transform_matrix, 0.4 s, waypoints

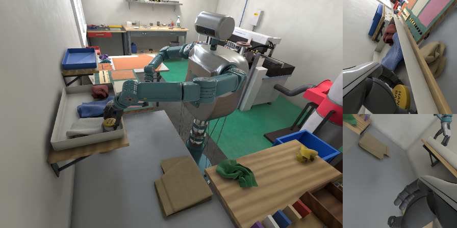R 379 -222 193, 5 9 -99, 50 86 11, 24, tips 15 27 124, 21 66 125, 4 67 125. L 668 216 368, 32 12 -94, -34 94 0, 49, tips 15 -13 124, 21 -76 125, 5 -78 125. Base. Camera 667 834 860, -35 -73 -59, -92 38 7
right matrix: -0.865 0.500 0.053 0.379 0.502 0.860 0.092 -0.222 0.001 0.106 -0.994 0.193; gripper: 0.024; thumb: 0.015 0.027 0.124; index: 0.021 0.066 0.125; middle: 0.004 0.067 0.125
left matrix: -0.883 -0.343 0.320 0.668 -0.322 0.939 0.118 0.216 -0.341 0.001 -0.940 0.368; gripper: 0.049; thumb: 0.015 -0.013 0.124; index: 0.021 -0.076 0.125; middle: 0.005 -0.078 0.125
base: 0.000 0.000 0.000

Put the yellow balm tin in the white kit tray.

right matrix: -0.869 0.492 0.051 0.378 0.495 0.864 0.091 -0.222 0.001 0.104 -0.995 0.193; gripper: 0.025; index: 0.021 0.065 0.125
left matrix: -0.880 -0.355 0.316 0.669 -0.333 0.935 0.122 0.216 -0.339 0.002 -0.941 0.355; gripper: 0.034; thumb: 0.016 -0.031 0.122; index: 0.020 -0.063 0.123; middle: 0.005 -0.070 0.123
base: 0.001 0.001 0.000
